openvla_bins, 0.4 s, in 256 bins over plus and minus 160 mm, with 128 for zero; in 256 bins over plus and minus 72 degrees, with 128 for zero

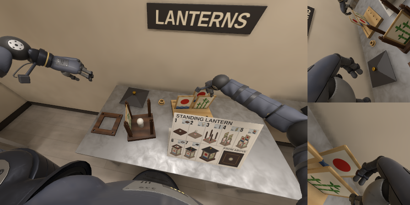R 385 -61 700, 41 58 71, -1 -77 64, 24, tips 15 27 125, 23 67 125, 6 67 125, -10 40 66, -21 39 59. L -367 -125 536, -3 25 97, -100 7 -5, 50, tips 15 -14 124, 23 -80 125, 6 -79 125, -10 -40 66, -21 -39 60. Base. Head 12 50. Camera 705, 0 -64 -77

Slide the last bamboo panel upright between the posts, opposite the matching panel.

127 140 142 128 128 128 25 128 132 128 128 124 128 128 124 128 128 128 128 128 128 128 128 128 128 128 128 128 132 128 128 128 128 128 128 128 128 128 128 128 128 128 128 128 128 128 128 128 128
